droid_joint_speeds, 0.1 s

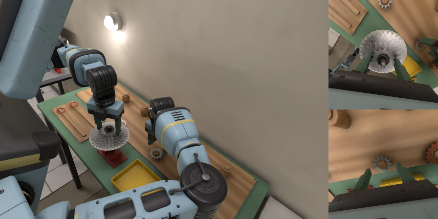R joints 113 31 -91 95 -93 88 -116, 522 -135 55, 0 0 -100, 1 -100 0, 71. L joints 122 15 -84 110 98 -94 125, 390 -2 152, 1 -1 -100, 49 -87 1, 64. Torso joints 415. Base. Camera 139 -455 652, 61 49 -62, 69 -72 10

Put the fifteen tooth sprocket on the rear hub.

[0.00, 0.00, 0.00, 0.00, 0.00, 0.00, 0.00, 0.36, 0.00, 0.00, 0.00, 0.00, 0.00, 0.00, 0.00, 0.54, 0.000, 0.000, 0.000, 0.00]
